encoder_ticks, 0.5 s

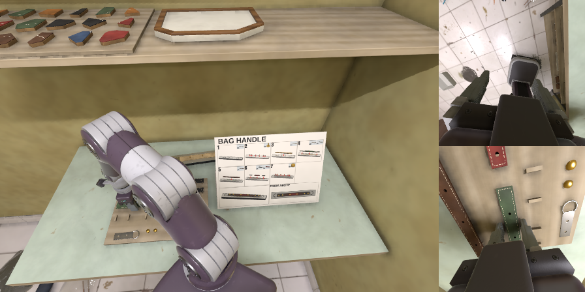R joints 13 39 28 89 0 24 136, 453 -279 29, 0 0 -100, -51 86 0, 37. L joints 5 5 29 109 0 37 -5, 381 218 182, 0 0 -100, 0 -100 0, 94. Torso joints 728. Base. Head -64 47. Camera -22 -72 784, 30 -62 -73, -90 -44 0
2197,2489,2369,3058,2052,2325,3594,37,2109,2102,2380,3290,2048,2468,1987,94,728,0,0,2048,1322,2579

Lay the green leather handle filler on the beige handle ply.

2196,2488,2369,3059,2052,2325,3594,31,2109,2102,2380,3290,2048,2469,1987,94,728,0,0,2048,1322,2579
